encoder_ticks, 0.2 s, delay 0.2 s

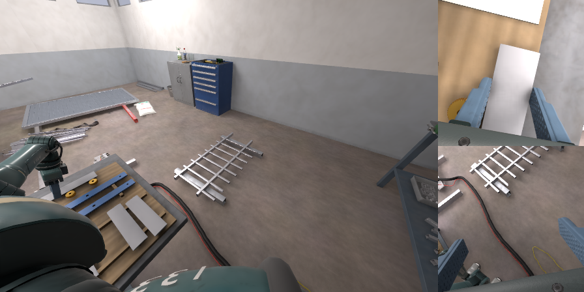R joints -8 55 51 123 -81 100 -19, 348 -391 288, 53 48 -70, 64 -77 -5, 110. L joints 23 70 -12 35 -128 90 115, 236 769 32, -31 10 -95, 33 94 -1, 47. Torso joints 458. Base. Camera 112 29 540, 75 25 -61, 32 -95 0
1962,2673,2628,3443,1122,3184,1831,110,2313,2842,1908,2450,594,3073,3358,47,458,0,0,2048

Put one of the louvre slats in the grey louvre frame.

1962,2673,2627,3442,1122,3184,1831,110,1997,2953,2076,2653,788,3060,3382,37,458,0,0,2048
